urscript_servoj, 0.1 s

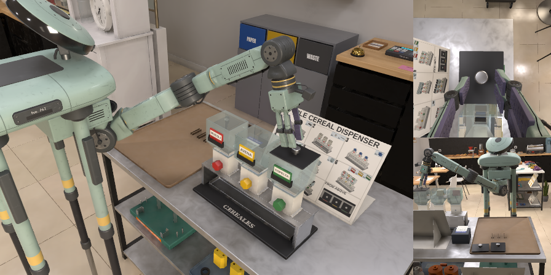R joints 39 118 72 41 82 101 3, 501 -612 371, 0 -35 -94, -100 0 0, 42. Torso joints 612. Base. Camera -241 -1020 892, 59 60 -54, 72 -70 0
servoj([0.6886, 2.0525, 1.2546, 0.7083, 1.4363, 1.7714, 0.0543])
rq_move(165)
set_torso([0.612])
set_base([0.000, 0.000, 0.0000])

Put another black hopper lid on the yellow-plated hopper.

servoj([0.6897, 2.0545, 1.2548, 0.7058, 1.4360, 1.7730, 0.0552])
